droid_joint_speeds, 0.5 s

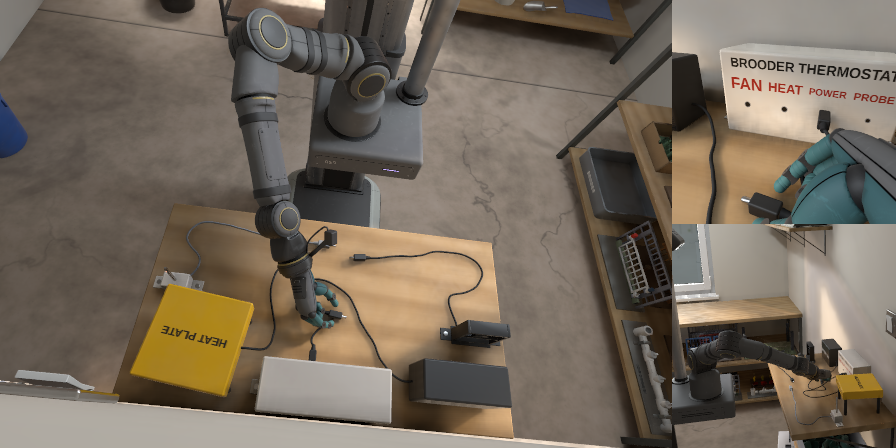R joints 67 58 62 103 -2 13 -10, 571 -11 16, 8 66 -74, 99 -13 0, 16, tips 13 19 104, 13 58 105, 6 37 62. Torso joints 496. Base. Camera 754 -69 751, -46 6 -89, -8 99 11

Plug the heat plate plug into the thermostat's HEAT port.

[0.00, 0.00, 0.00, 0.00, 0.00, 0.00, 0.00, 0.92, -0.001, 0.009, 0.000, 0.000, -0.012, 0.000, 0.000, 0.000, 0.000, 0.000, 0.000, 0.000, 0.000]
